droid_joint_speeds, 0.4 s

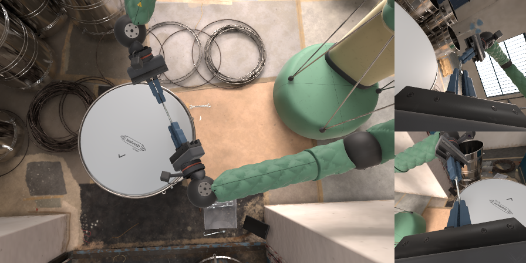R joints 53 76 -73 97 -39 43 -83, 734 -461 746, 33 78 -53, 92 -39 0, 2. L joints 40 -13 -32 60 90 -80 154, 773 -368 752, -38 -91 -16, -61 12 78, 9. Torso joints 572. Camera 827 -228 1534, -12 -10 -99, -68 74 1

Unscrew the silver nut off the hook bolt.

[0.00, 0.00, 0.00, 0.00, 0.00, 0.00, 0.00, 1.00, 0.00, 0.00, 0.00, 0.00, -0.02, 0.00, 0.56, 0.94, 0.000]
